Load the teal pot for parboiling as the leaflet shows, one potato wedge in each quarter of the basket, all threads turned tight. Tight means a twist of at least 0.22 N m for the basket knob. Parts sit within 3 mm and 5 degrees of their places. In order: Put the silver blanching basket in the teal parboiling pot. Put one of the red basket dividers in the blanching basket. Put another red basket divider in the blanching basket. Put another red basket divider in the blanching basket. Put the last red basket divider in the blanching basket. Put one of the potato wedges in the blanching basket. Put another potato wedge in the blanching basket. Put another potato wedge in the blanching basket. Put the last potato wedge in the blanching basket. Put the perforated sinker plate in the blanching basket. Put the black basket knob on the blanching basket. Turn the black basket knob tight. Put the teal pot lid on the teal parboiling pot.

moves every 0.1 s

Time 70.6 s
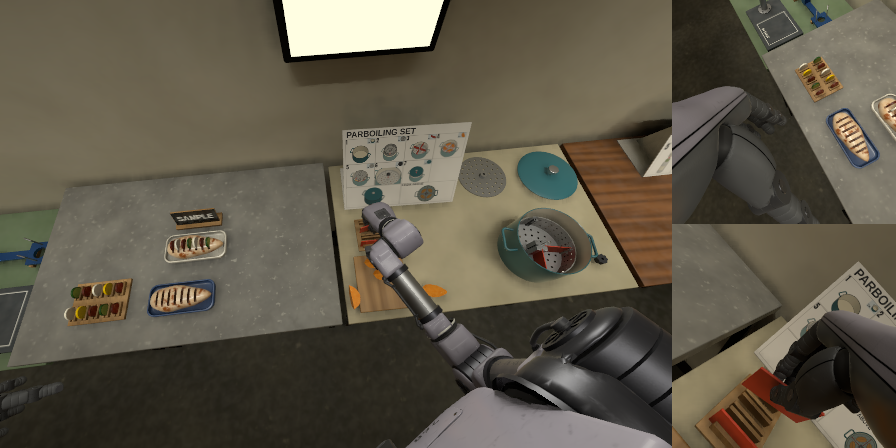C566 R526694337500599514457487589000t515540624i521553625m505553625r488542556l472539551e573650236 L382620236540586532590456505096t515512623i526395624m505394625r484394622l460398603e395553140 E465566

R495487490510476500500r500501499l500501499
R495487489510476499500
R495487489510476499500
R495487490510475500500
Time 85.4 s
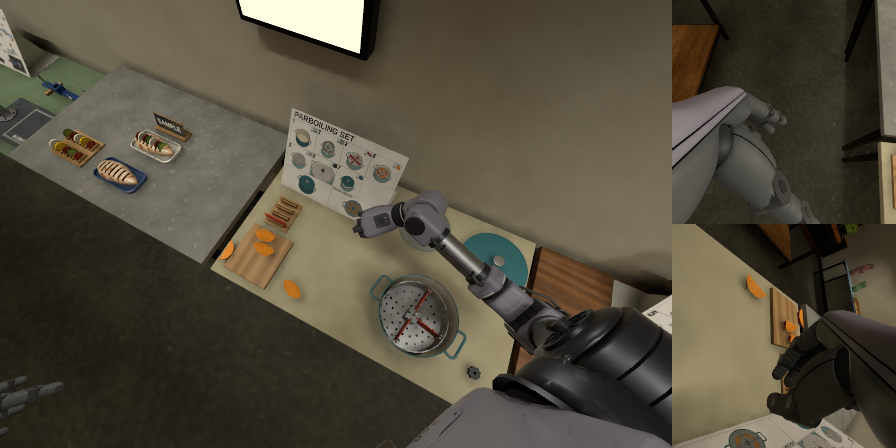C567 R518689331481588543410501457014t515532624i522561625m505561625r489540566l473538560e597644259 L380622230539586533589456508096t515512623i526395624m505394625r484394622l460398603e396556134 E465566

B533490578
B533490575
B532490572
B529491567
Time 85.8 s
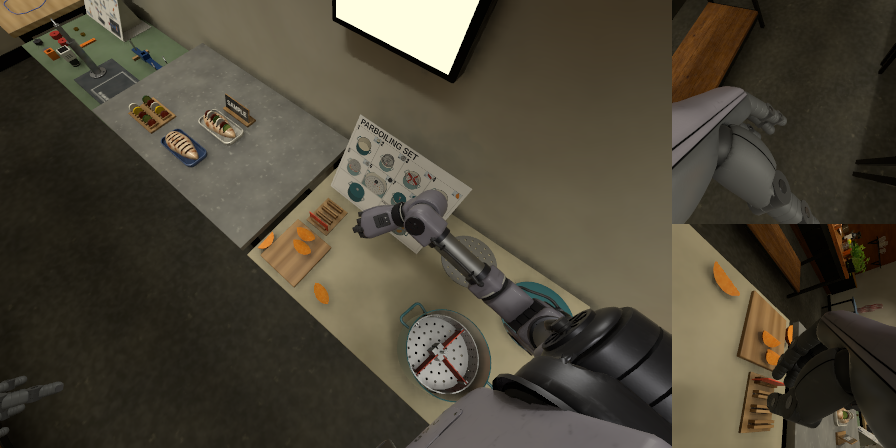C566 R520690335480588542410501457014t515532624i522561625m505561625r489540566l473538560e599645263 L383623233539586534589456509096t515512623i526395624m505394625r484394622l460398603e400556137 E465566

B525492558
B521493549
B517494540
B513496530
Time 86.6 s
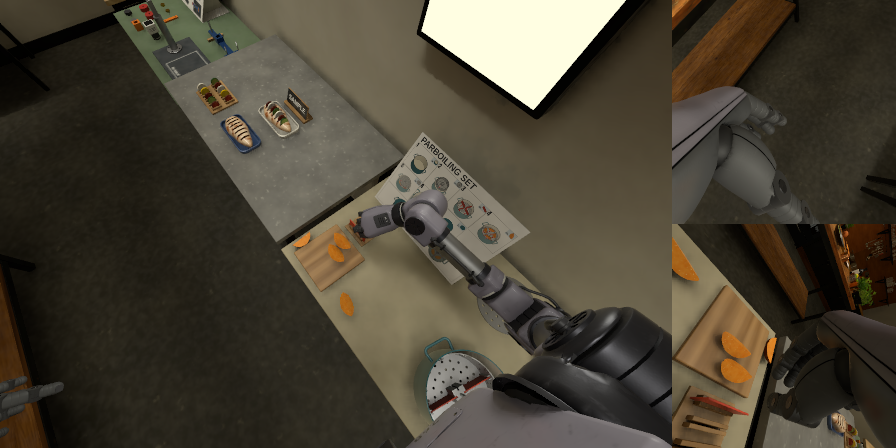C566 R523685329482588543409501459014t515532624i522561625m505561625r489540566l473538560e599640255 L382619232540586532590456506096t515512623i526395624m505394625r484394622l460398603e396552135 E465566

hold
R500500501
R499503503496498498500
R498507507492496495500
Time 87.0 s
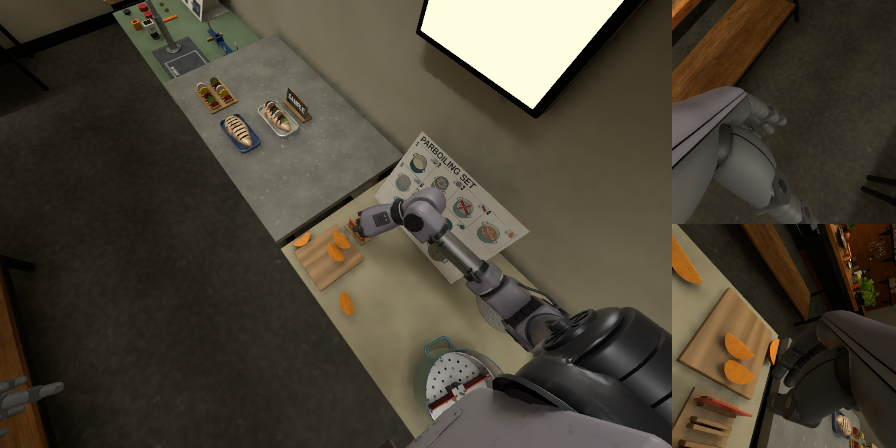C566 R523686330483590539410501457014t515532624i522561625m505561625r489540566l473538560e598640257 L382619232540586532590456506096t515512623i526395624m505394625r484394622l460398603e396552136 E465566

R496510512489494493500
R496513514486492492500
R495514516483491490500
R494515516483491489500
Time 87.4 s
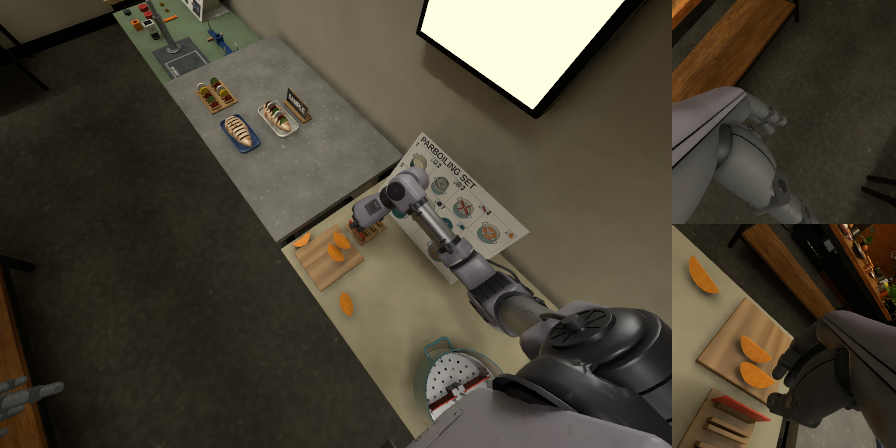C566 R521693335491598517415502447014t515532624i522561625m505561625r489540566l473538560e583642270 L382619232540586532590456506096t515512623i526395624m505394625r484394622l460398603e396552136 E465566

R495518514484491490500
R496521511487493492500
R498520506493496495500
R498517502497498498500
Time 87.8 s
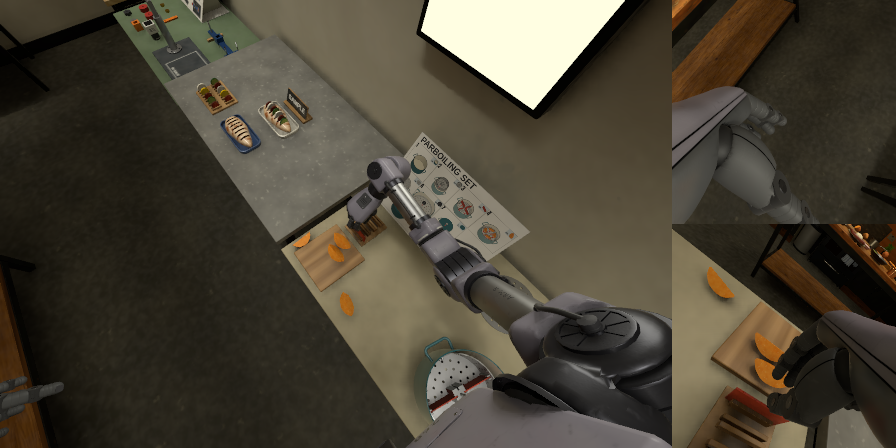C566 R520701339500600500421500439014t515532624i522561625m505561625r489540566l473538560e566639282 L382619232540586532590456506096t515512623i526395624m505394625r484394622l460398603e396552135 E465566

R500510500
hold
hold
hold
R500509500
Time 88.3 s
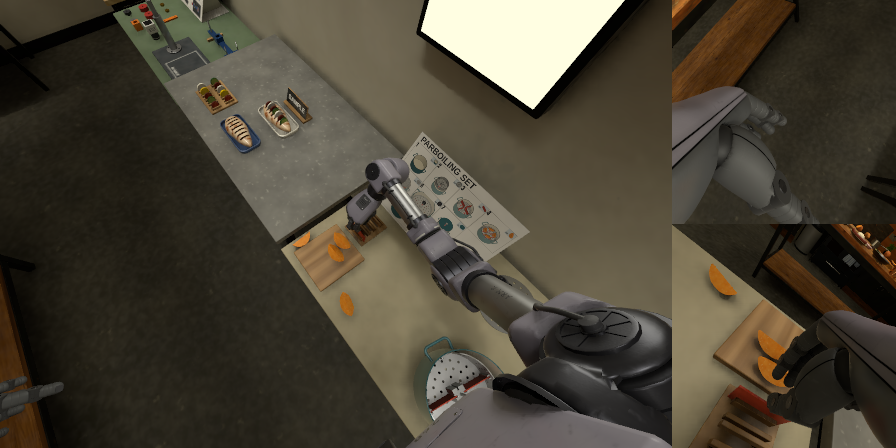C566 R520703339500600500421500439014t515532624i522561625m505561625r489540566l473538560e564639283 L382619232540586532590456506096t515512623i526395624m505394625r484394622l460398603e396552135 E465566

R501517501
R500520501
R500519501
R500517500
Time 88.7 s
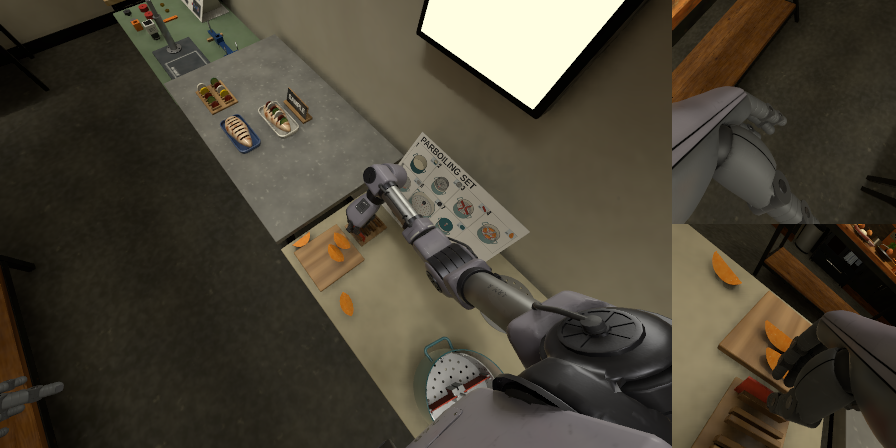C566 R520711339500600500421500439014t515532624i522561625m505561625r489540566l473538560e561638284 L382619232540586532590456506096t515512623i526395624m505394625r484394622l460398603e396552135 E465566

R500513500
R500511500
R501510499
R500506500
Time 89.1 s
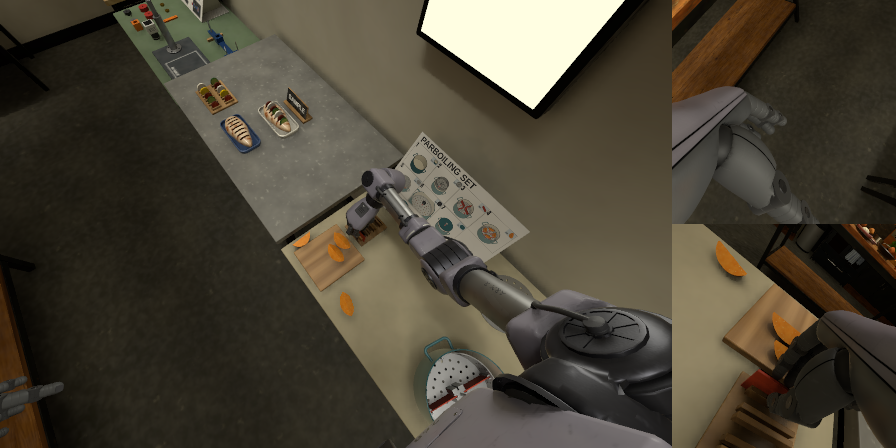C566 R520716339500600500421500439014t515532624i522561625m505561625r489540566l473538560e558637286 L382619232540586532590456506096t515512623i526395624m505394625r484394622l460398603e396552135 E465566

hold
hold
hold
Rt500501500i500499500
Rt500504500i500496500m500496500
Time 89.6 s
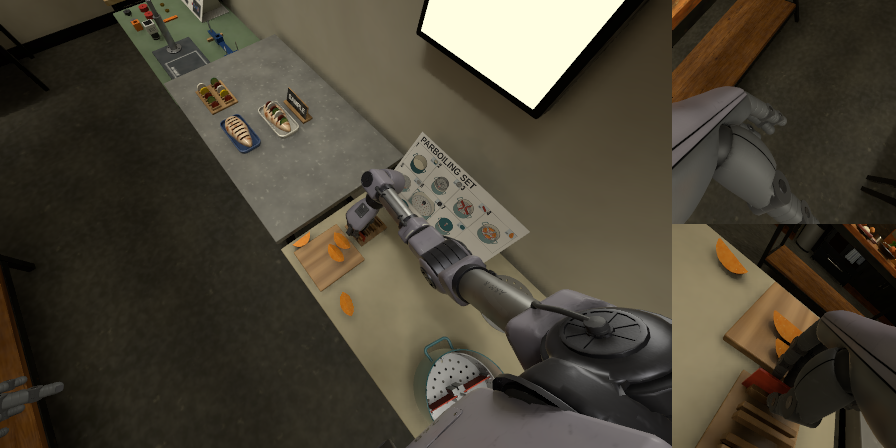C566 R520717339500600501421500439013t515532624i522561625m505561625r489540566l473538560e558637286 L382619232540586532590456506096t515512623i526395624m505394625r484394622l460398603e396552135 E465566

Ri500496500
Rt500504500i500495500m500496500
Rt500504500i500495500m500496500
Ri500495500m500496500
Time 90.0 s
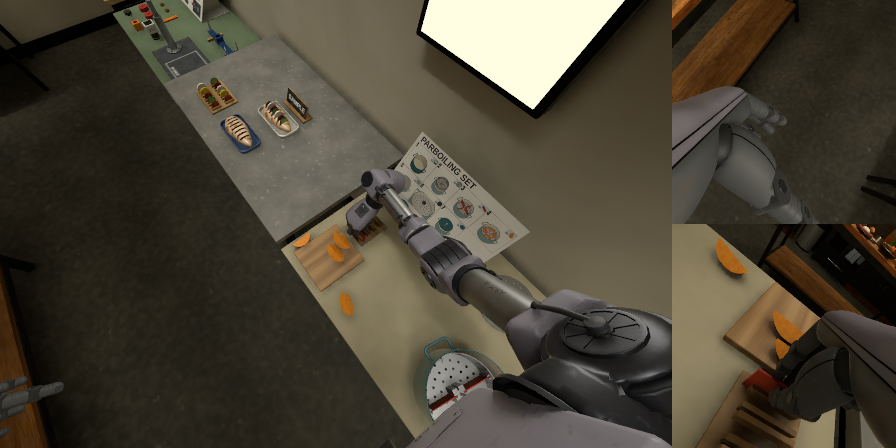C566 R520717339500600501421500439003t515538624i521555625m505555625r489540566l473538560e558637286 L382619232540586532590456506096t515512623i526395624m505394625r484394622l460398603e396552135 E465566

Rt500504500i500495500m500496500
Rt500499500i500499499m500496500
Rt501504498i500497498m500499499l500500499
Rt501510497i500495498m500497498r500500498l500500497
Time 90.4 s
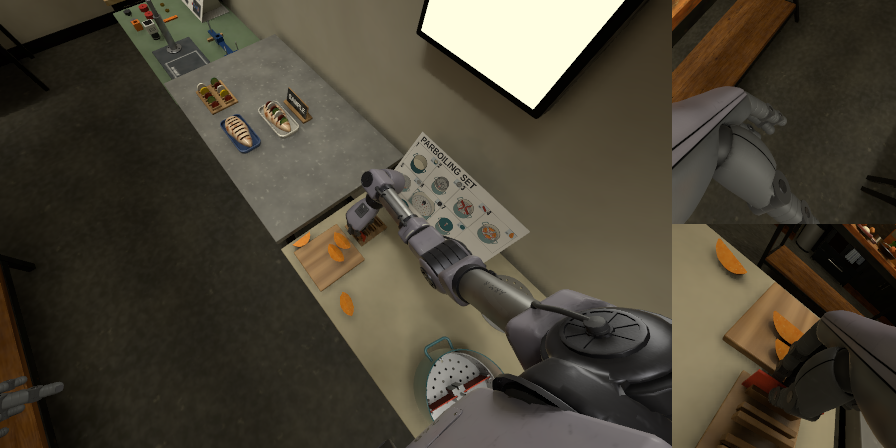C566 R520717339500600501421500439000t515538624i521553625m505553625r489540566l473538559e558637286 L382619232540586532590456506096t515512623i526395624m505394625r484394622l460398603e396552136 E465566

R501498501t502515495i499493498m500496497r500500497
R500489501t501513495m500495497r500500497l500500497
R500478500i499491497m500494497r500500497l500500498
R501466500t501512496r500500497l500500498
